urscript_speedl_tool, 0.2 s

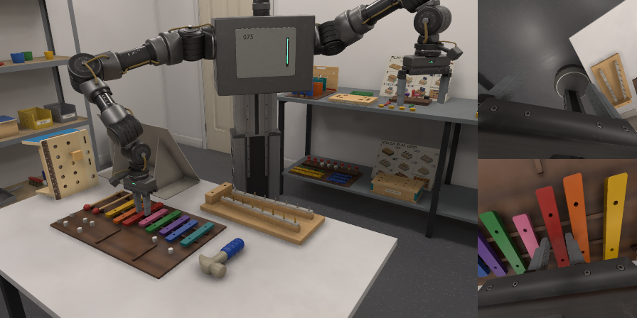R -334 609 1128, 0 100 0, -83 0 56, 30. L 498 243 1049, 0 100 0, -99 0 -14, 110. Base. Camera 643, -1 36 93, 100 3 0

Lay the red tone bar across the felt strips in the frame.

speedl(in_tool([-0.003, -0.003, 0.016, 0.00, 0.00, 0.00]), a=5) # right
rq_move(186) # right
speedl(in_tool([0.000, 0.000, 0.000, 0.00, 0.00, 0.00]), a=5) # left
rq_move(0) # left
set_base([0.000, 0.000, 0.00])
